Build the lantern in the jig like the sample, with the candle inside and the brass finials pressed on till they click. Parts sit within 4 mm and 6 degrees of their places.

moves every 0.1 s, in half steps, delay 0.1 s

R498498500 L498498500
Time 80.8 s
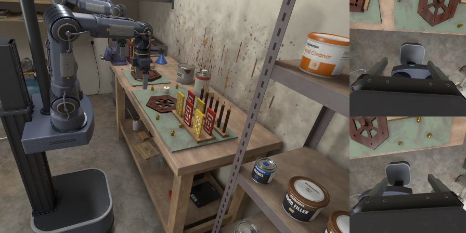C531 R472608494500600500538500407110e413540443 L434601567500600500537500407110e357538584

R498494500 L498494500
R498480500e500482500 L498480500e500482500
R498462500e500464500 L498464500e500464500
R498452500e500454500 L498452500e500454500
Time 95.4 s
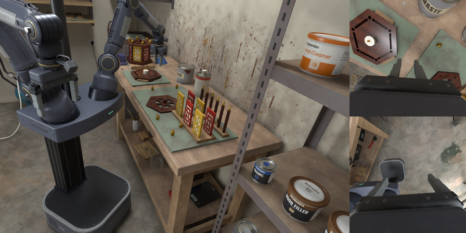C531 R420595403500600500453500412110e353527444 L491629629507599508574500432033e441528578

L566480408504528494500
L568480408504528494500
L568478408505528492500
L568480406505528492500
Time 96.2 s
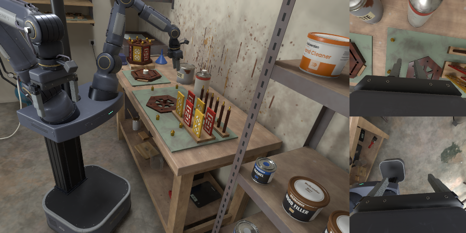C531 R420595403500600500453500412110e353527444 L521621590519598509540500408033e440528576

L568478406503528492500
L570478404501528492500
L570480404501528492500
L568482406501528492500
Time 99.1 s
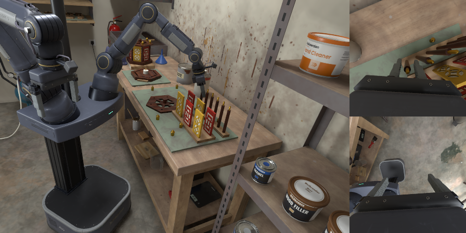C531 R420595403500600500453500412110e353527444 L557638543534594498493500400033e473540558

hold
hold
L498498500
L498488500
L498474500
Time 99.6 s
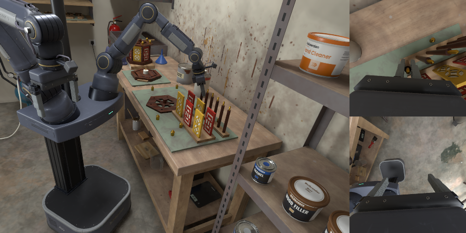C531 R420595403500600500453500412110e353527444 L557638543534594498493500400015e473539558

L496458504
L491452511498498500500
L476450536498490500500
L458458561500484500500
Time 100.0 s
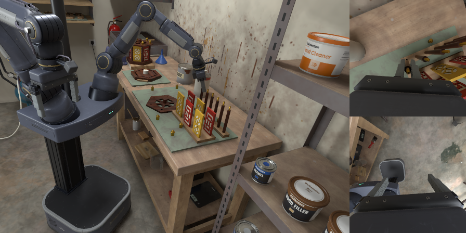C531 R420595403500600500453500412110e353527444 L556629544534594498495500400015e467536561

L442470584500478500500
L436484594500474500500
L434492596500474500500
L434494596502474500500
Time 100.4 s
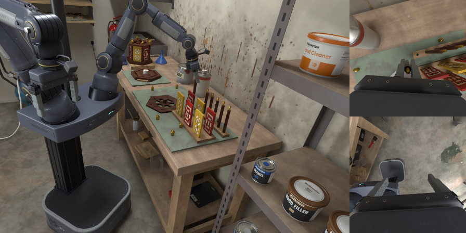C531 R419595403500600500453500412110e353527444 L544624562534594503511499401015e454530569

L433494598500474502500
L434494596500474502500
L431494598500474500500
L432494596500474500500
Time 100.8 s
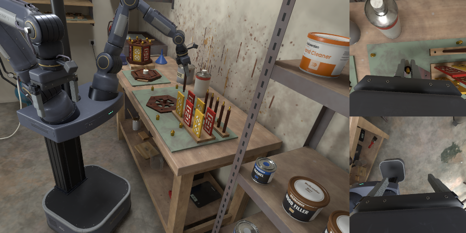C531 R420595403500600500453500412110e353527444 L530623582533594510530500405015e441528575

L432494596500472500500
L431494598502472500500
L434494596502474500500
L431496598500474502500
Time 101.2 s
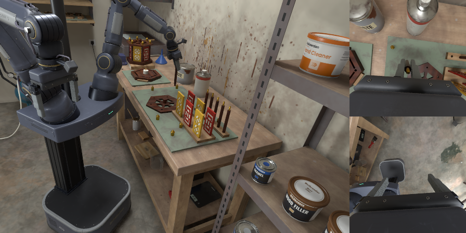C531 R420595403500600500453500412110e353527444 L516622602531594516548500412015e430527579

L431496598500474502500
L434494596500474500500
L434494594500474500500
L434494596500472500500
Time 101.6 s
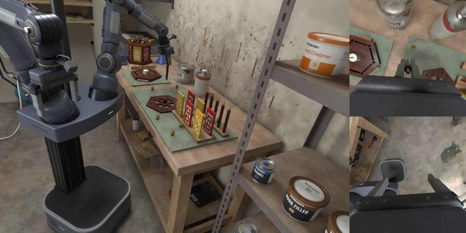C531 R420595403500600500453500412110e353527444 L501621622527594521564499423015e425527579

L433494598502472500500
L431494598502474500500e506500500
L432494596502474500500
L432494596500474500500
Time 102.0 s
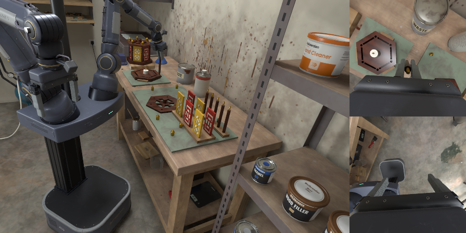C531 R419595403500600500453500412110e353527444 L487620642522594526577500437015e426527579

L432496596500472500500
L434494596500474500500
L433492598502474500500
L433494598502474500500
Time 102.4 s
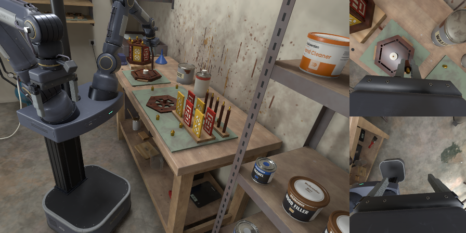C531 R419595403500600500453500412110e353527444 L472619663516594530588500453015e447531578

L434500594502474500500
L434506594500474500500
L441522580500476500500
L452536563502482500500
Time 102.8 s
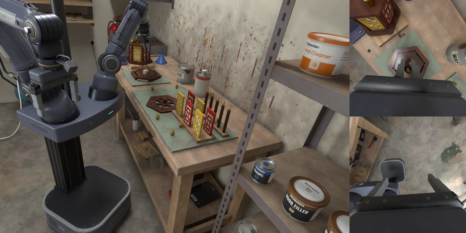C531 R420595403500600500453500412110e353527444 L459620682510594532595500470015e460542591

L469536538502490500500
L487526513
L496514500502498500500
L498506498
